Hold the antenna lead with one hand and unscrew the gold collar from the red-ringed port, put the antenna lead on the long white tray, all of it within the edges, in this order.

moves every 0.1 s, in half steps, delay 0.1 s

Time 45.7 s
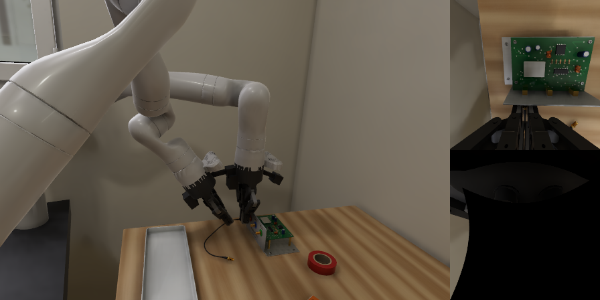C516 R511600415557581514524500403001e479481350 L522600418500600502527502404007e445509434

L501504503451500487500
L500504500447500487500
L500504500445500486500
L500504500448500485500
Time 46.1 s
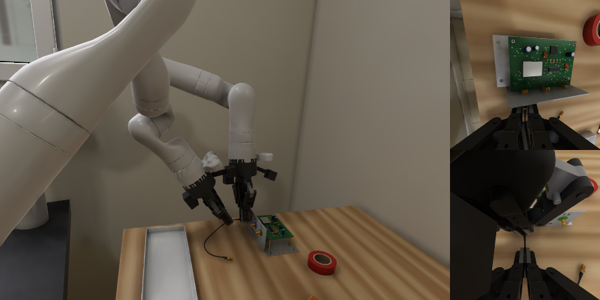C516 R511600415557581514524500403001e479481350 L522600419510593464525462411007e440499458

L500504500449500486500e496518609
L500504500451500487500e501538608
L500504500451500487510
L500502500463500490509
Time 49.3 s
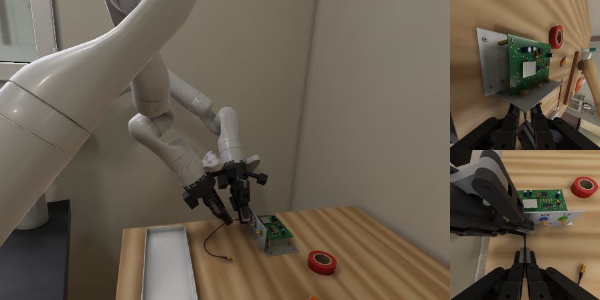C516 R511600416557581514524500403001e479481350 L522601419517575436520434428016e440502473

L502496497555500514500
L501498496557500515500
L499500497557500515500
L502500497555500514500
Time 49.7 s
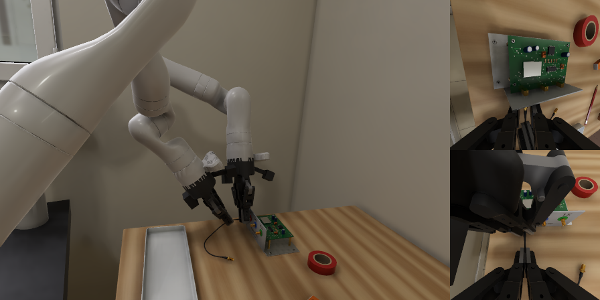C516 R511600416557581514524500403001e479481350 L522600419508595470526469408016e442501447

L502500497551500514484
L499500497537500510500
L497502498521500504500
L499504502494500498500
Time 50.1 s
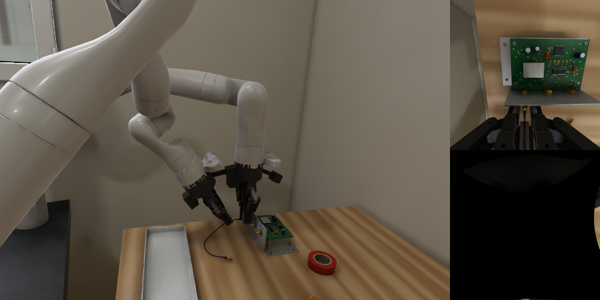C516 R511600416557581514524500403001e479481350 L523600419500600501527500404012e446511432

L500504500471500493500
L499504502455500488500
L499504502447500487500
L498504499445500486500
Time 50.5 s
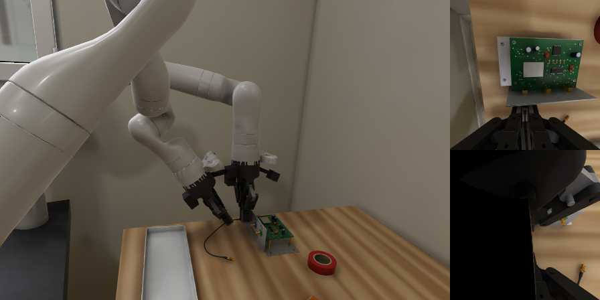C516 R511600415557581514524500403001e479481350 L523600419507597476526475407007e441500450

L498506499447500487500
L498506499449502486500
L498506499451502487500
L499506497450500489500
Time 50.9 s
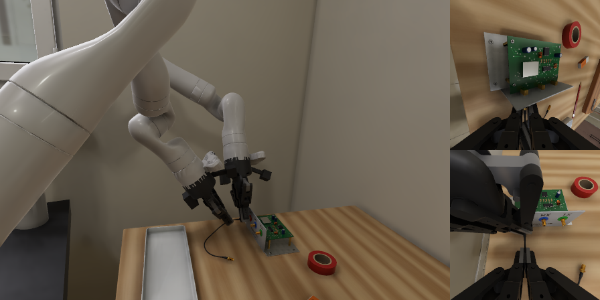C516 R511600416557581514524500403001e479481350 L522600419517578440520437425007e439502477

L499504497459500490510
L499502497476500494509
L499504497502500501500
L499504494531500511500
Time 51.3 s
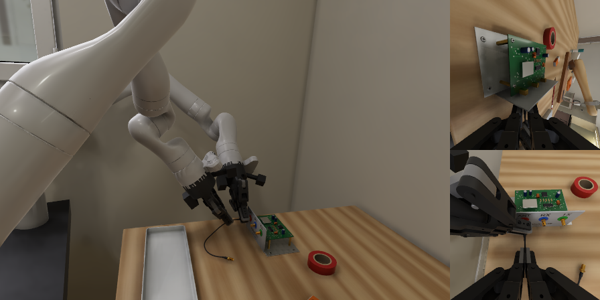C516 R511601416557581514524500403001e479481350 L522600419522559423516419443007e439509489

L499502494550500515500
L499498497552500515500
L503496502553500513500
L502498497557502515500
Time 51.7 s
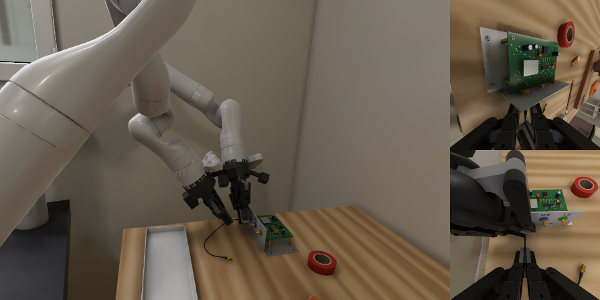C516 R511600416557581514524500403001e479481350 L522601419515583447523445420016e440499465

L502496494560502515500
L502496497558500514500
L501500498552500515500
L501502498545500512484
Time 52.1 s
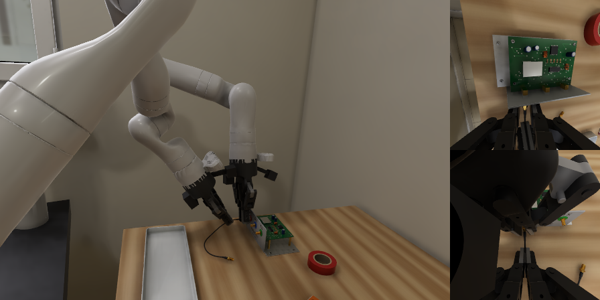C516 R511600416557581514524500403001e479481350 L522600419504599484526483405016e444505439

L499500497531500508500
L498500499517500504500
hold
hold
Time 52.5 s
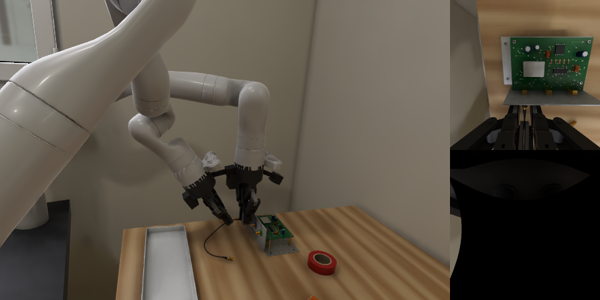C516 R511600416557581514524500403001e479481350 L522600418499600503527503404014e446512431

L501500498
hold
hold
hold
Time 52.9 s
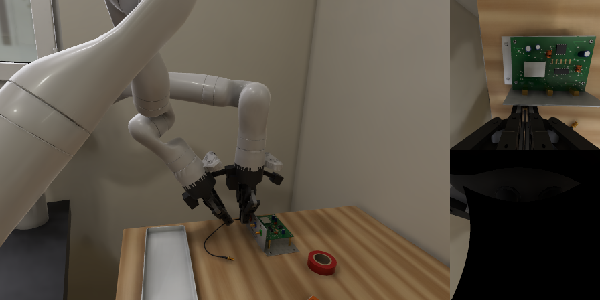C516 R511600416557581514524500403001e479481350 L522600418499600503527503404007e446512431

L502500501482500495500
L502500501462500489500
L501502503452500486500
R500502500 L500502500448500485500
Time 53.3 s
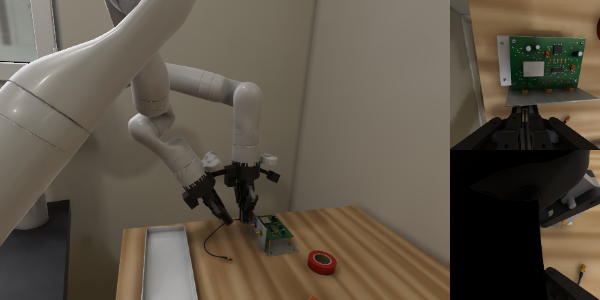C516 R511600415557581514524500403001e479481350 L522600418506598479526478406007e442501445

L500502500445500486500
L500502500448500488500e492500612
R500500500 L500502500451500487500
L500502500451500487500
